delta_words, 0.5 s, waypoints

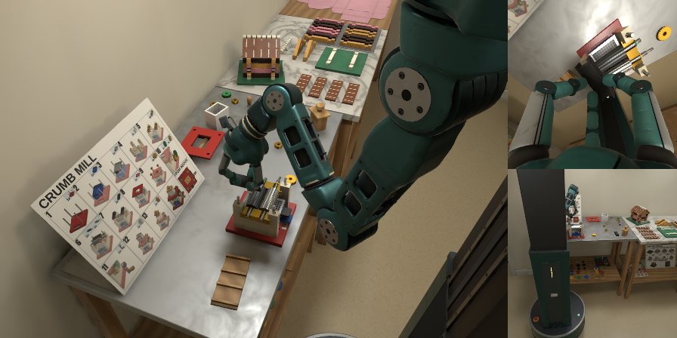R -22 647 638, -3 100 4, 100 2 9, 23, tips 0 -18 150, 23 13 152, -13 8 149. Base. Camera 1700, 0 69 72, 100 0 0

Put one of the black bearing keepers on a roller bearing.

R right 18 down 47 near 27 tipnear 2 ccw 5 tipright 2 close 15t500503499i485491494m507496497 B500500500
